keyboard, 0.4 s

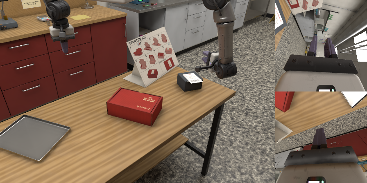R -336 389 987, -2 100 0, -88 -2 -48, 0. L 363 481 1115, -28 0 96, 1 -100 0, 24. Base. Camera 740, 0 53 85, 100 0 0

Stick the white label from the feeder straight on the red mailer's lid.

R> f37 L> f37
